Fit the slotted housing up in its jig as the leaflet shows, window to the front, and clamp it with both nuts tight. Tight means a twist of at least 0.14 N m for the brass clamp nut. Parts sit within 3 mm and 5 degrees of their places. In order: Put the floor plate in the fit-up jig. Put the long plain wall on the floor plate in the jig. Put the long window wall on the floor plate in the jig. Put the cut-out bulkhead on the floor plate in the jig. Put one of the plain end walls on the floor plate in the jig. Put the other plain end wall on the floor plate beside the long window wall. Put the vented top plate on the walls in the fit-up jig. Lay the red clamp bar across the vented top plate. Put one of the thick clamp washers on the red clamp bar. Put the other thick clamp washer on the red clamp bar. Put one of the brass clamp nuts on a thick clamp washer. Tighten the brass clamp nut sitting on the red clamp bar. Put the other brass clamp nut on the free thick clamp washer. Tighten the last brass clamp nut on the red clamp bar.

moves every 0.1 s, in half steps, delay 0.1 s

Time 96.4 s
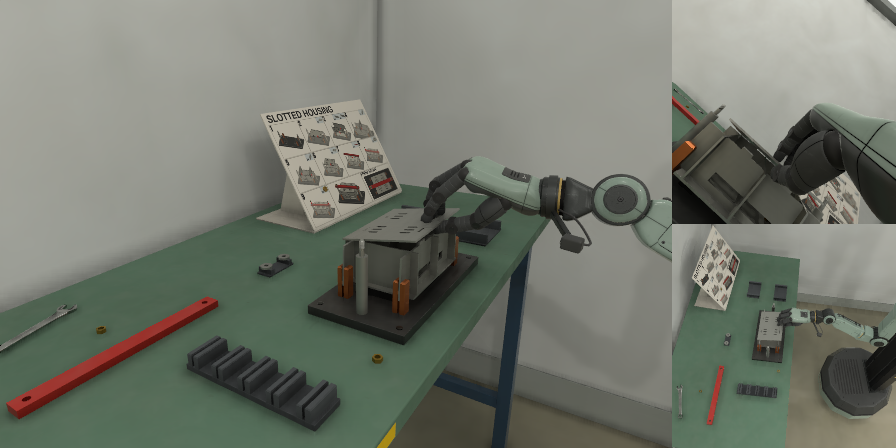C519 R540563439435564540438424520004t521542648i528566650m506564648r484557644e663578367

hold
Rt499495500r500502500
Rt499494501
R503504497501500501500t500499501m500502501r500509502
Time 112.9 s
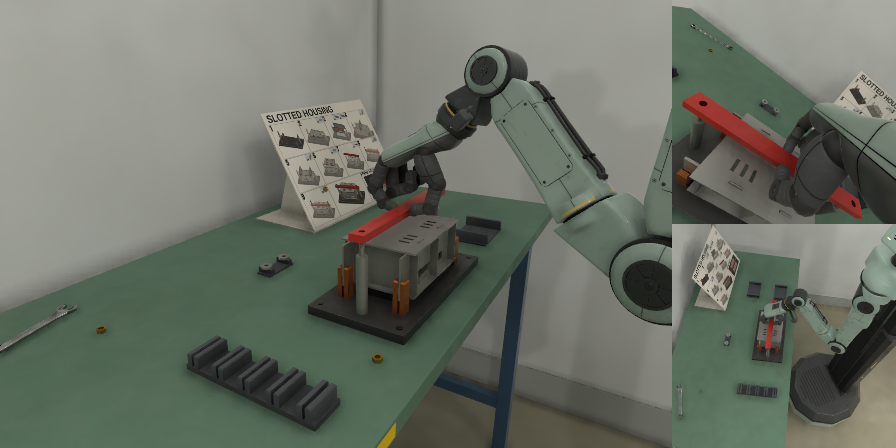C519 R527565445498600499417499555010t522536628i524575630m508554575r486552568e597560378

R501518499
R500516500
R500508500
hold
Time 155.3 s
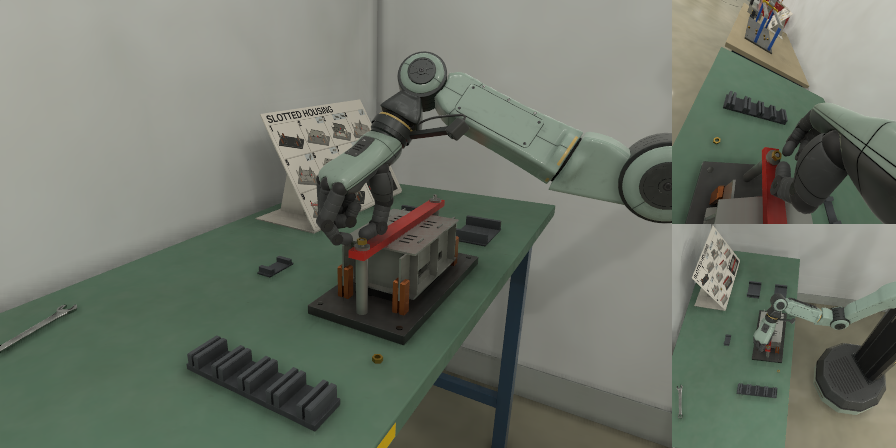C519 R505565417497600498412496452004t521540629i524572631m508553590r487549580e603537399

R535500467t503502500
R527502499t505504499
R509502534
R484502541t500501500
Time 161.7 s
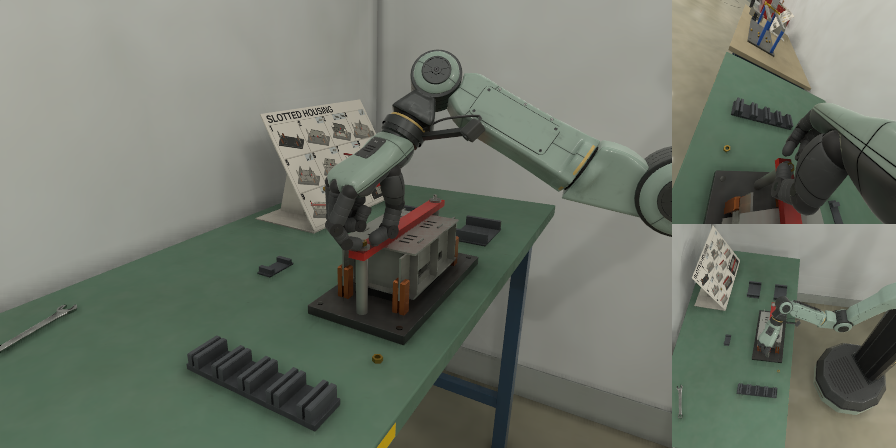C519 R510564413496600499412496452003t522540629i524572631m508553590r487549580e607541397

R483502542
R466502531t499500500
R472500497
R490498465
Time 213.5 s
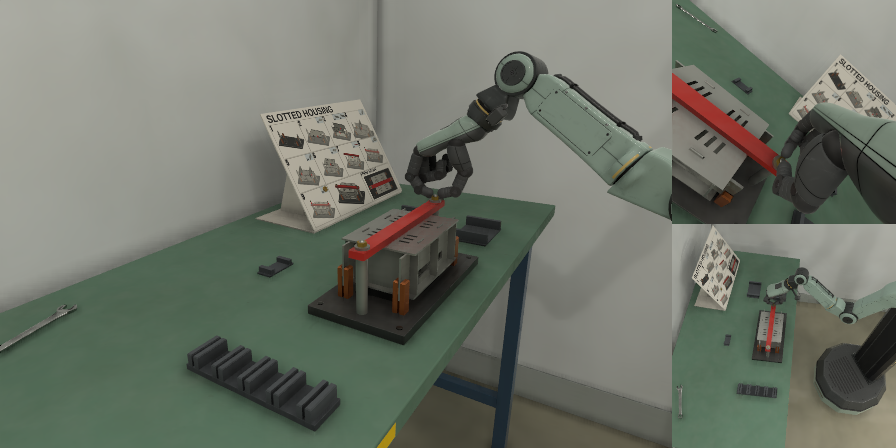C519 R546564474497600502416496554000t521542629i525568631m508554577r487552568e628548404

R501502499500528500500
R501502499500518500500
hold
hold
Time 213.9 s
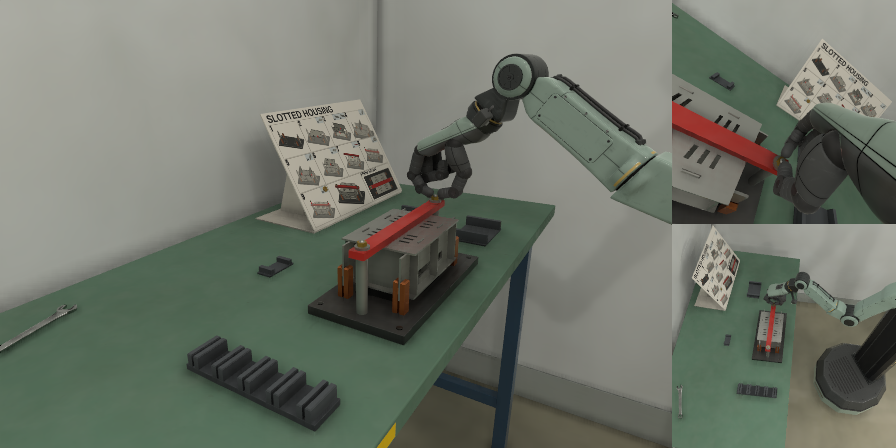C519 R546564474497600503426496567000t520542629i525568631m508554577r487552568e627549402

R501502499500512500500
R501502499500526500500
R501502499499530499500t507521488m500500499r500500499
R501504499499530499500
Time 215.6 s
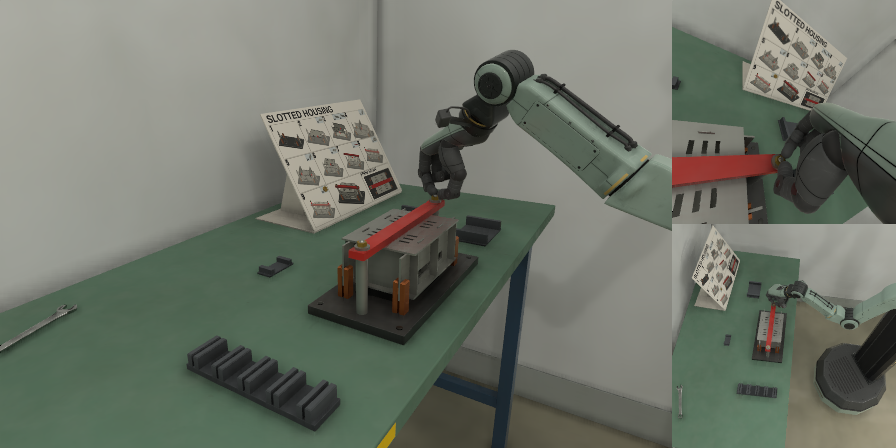C519 R548564474499600503464497593000t520543629i524568631m508554576r487552568e623548399

hold
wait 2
Rt506520488i503483489
Rt503510495i502491496
Rt499500500i499500500
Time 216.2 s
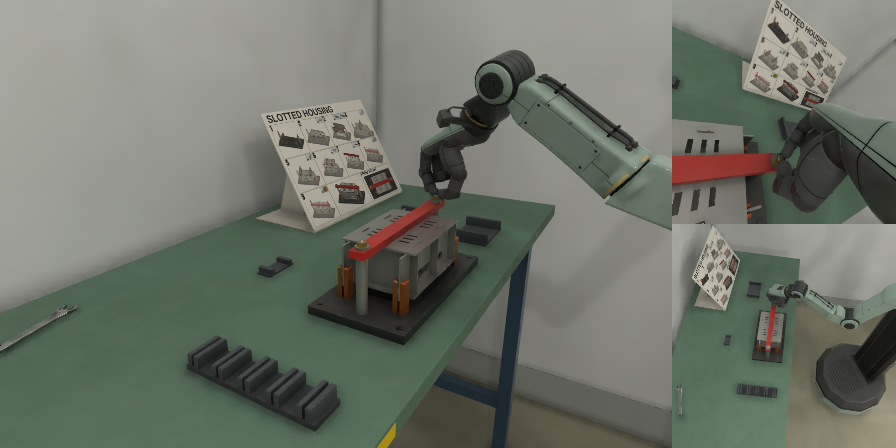C519 R548564474499600503464497593000t522543629i526568631m508554576r487552568e623549399

Rt499499500i499500500
Ri499501500
Rt500498500i499502500
Rt500498500i499502500
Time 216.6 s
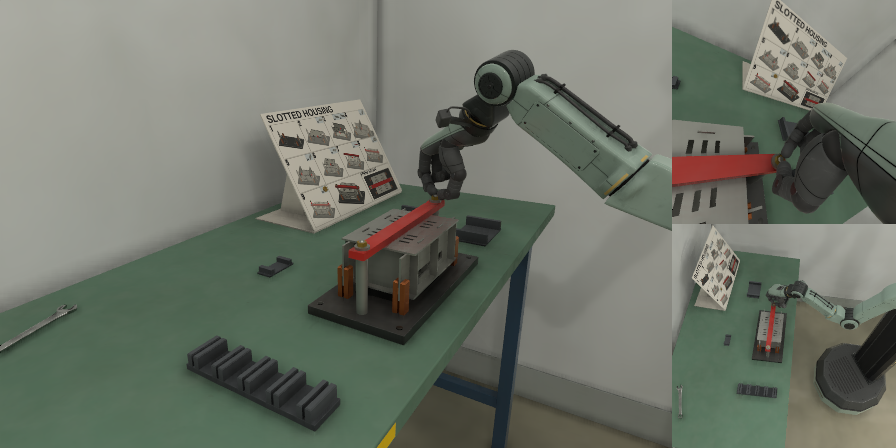C519 R548564474499600503463497593001t521542629i524569631m508554576r487552568e623548399

Rt500495500i499506500m500500501r500499501
Rt501497500m500499506r500498506
Ri500503499m500498509
Rm500498509r500499507
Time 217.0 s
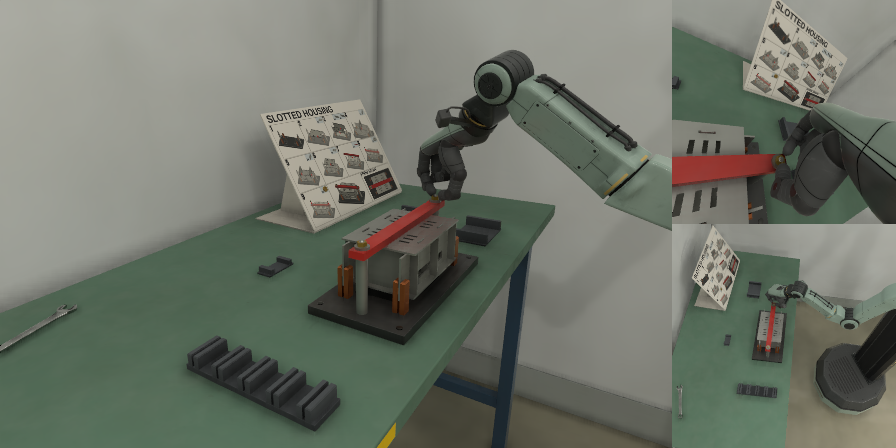C519 R548564474499600503463497593007t522538629i524575631m508553582r487550572e623548399

Rm499500507r500499506
Rr500499505
Rm500501503
hold
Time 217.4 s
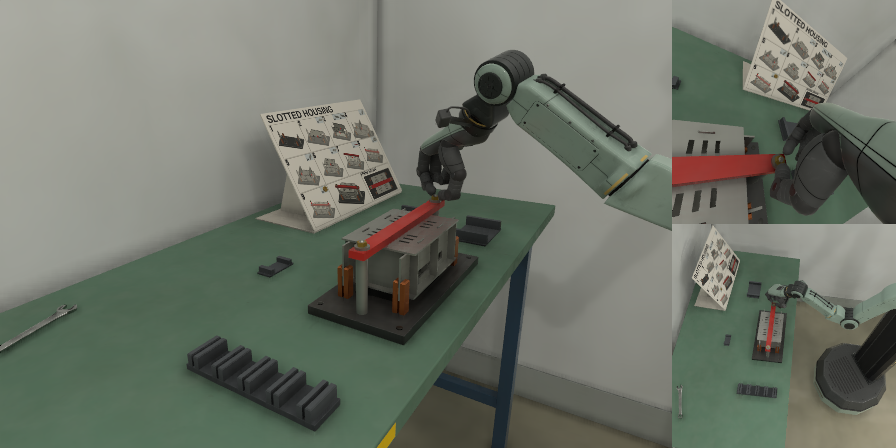C519 R548564474499600503463497593007t522538629i524575630m508553589r487548579e623548399

Rm500500501r500500501
R499492499500488500500t500496500i499504500
R496480499500470500500t500493500i499507500
R499468499500460500500t500490500i498510500
R503458497500456500500t500489500i499510500
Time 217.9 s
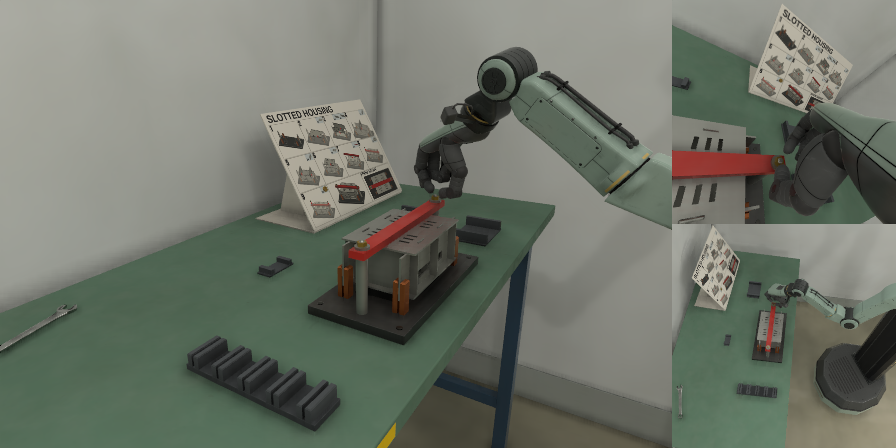C519 R547562474499600503450497587015t522533629i523580630m508553589r487548580e624548401

R511450492500462500500t499489504i498510504
R524446484500470500500t498489510i498508508
R534446477499478501500t498490514i498507512
R541448473499484501500t496494510
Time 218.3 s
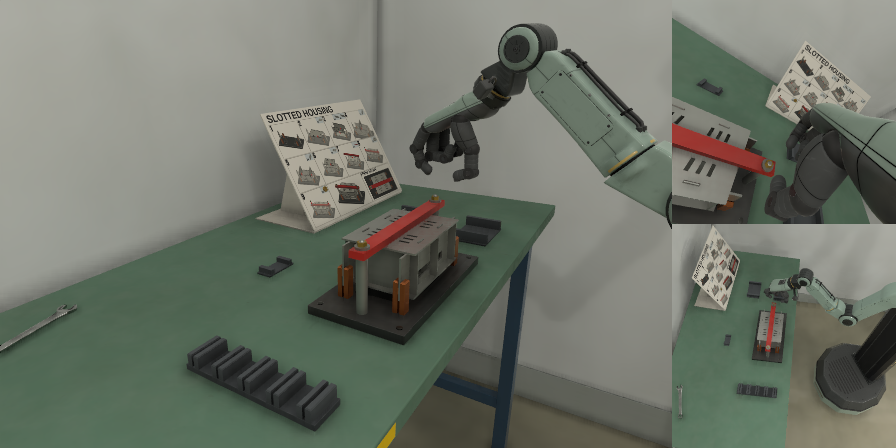C519 R551550471498600503429496570036t520518637i520593637m508553589r487548580e625547404

R542450472499488499500t499498504i499504505
R544452473499490499500t499501500
R540456475499490499500i500502501
R534462477499492499500t501499500
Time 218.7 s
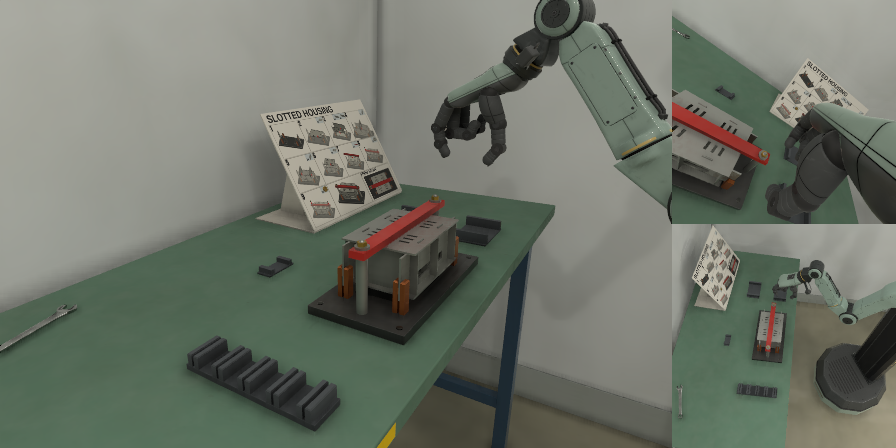C519 R561538465497600504422495562041t518515643i519598645m508553589r487548580e627547406

R523474486496494499500
R511488494
R501498499499500499500
hold
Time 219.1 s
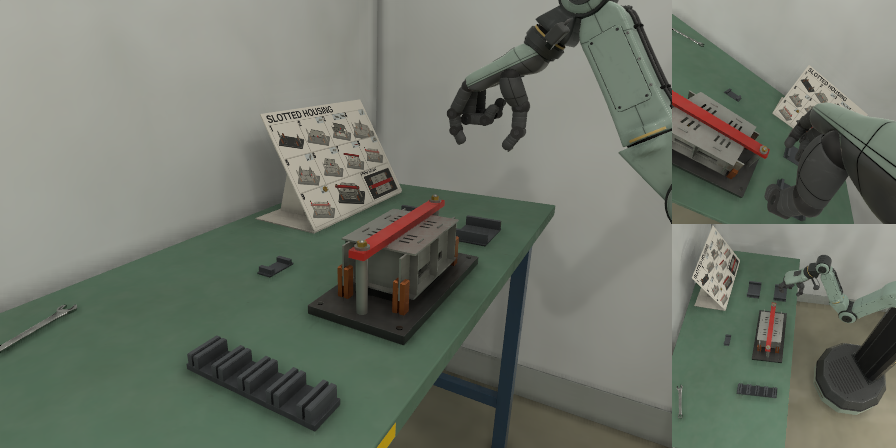C519 R564535463497600502420496560043t519514644i519599645m508553589r487548580e627547408

hold
hold
hold
hold
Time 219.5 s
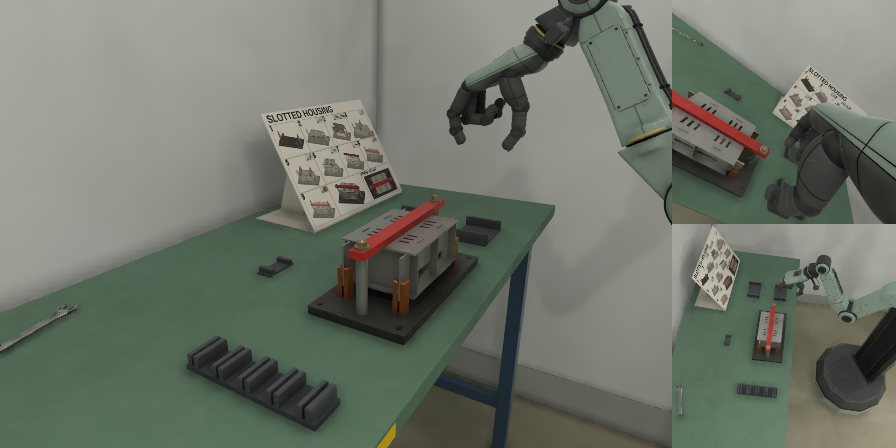C519 R564535463497600502420496560043t520514644i519599645m508553589r487548580e627547408

hold
hold
hold
hold
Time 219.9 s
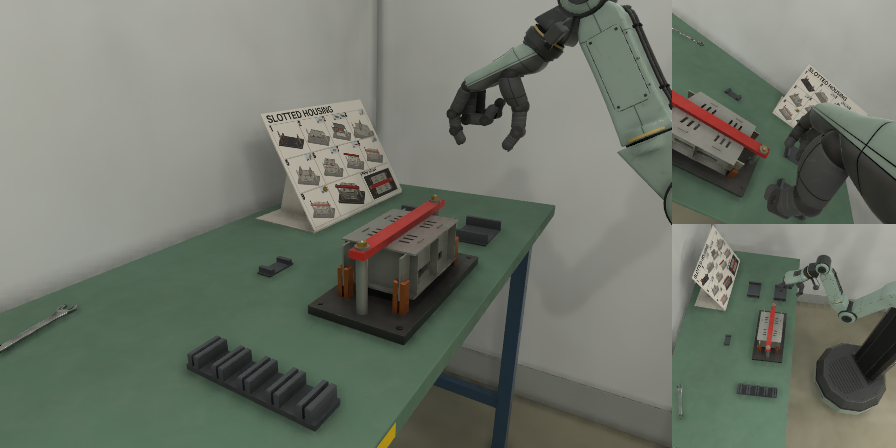C519 R564535463497600502420496560043t520514644i519599645m508553589r487548580e627547408

hold
hold
hold
hold
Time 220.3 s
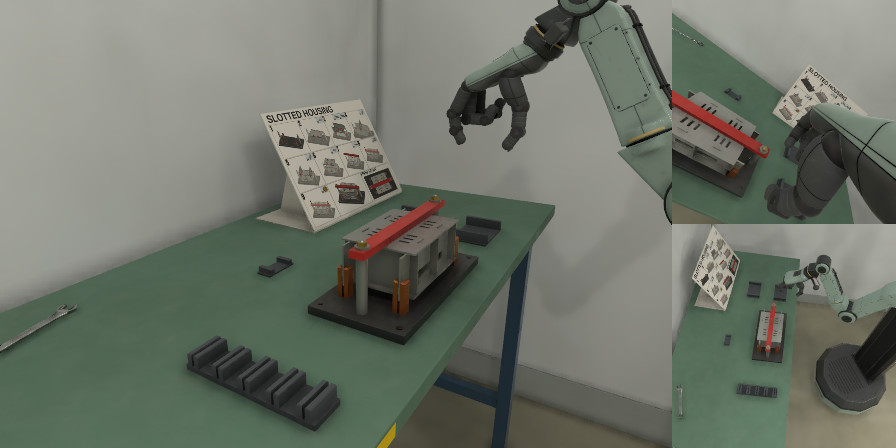C519 R564535463497600502420496560043t520514644i519599645m508553589r487548580e627547408

done
